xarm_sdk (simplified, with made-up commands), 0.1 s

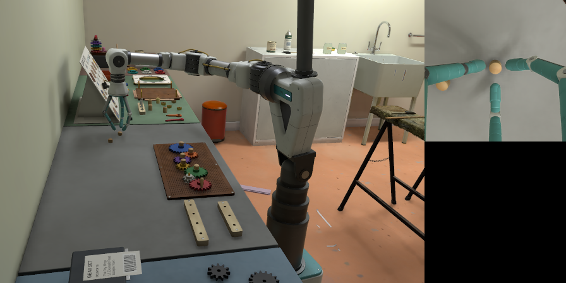R 578 -505 36, -1 0 -100, -99 -12 1, 31, tips 0 -22 199, 19 11 200, -19 11 199. Base. Camera 795 1099 625, -35 -86 -37, -93 35 6
arm.set_servo_cartesian([577.9, -504.6, 35.7, 179.7, 0.1, -83.1])
arm.set_gripper_position(151)
arm.move_thumb(0.0, -21.7, 199.2)
arm.move_index(19.5, 11.3, 199.6)
arm.move_middle(-18.7, 10.9, 199.1)
base.move(0.0, 0.0, 0.0)

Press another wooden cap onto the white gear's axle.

arm.set_servo_cartesian([577.6, -504.2, 32.2, 179.8, 0.0, -83.2])
arm.move_thumb(0.0, -21.9, 199.2)
arm.move_index(18.7, 11.2, 199.6)
arm.move_middle(-19.1, 10.9, 199.2)
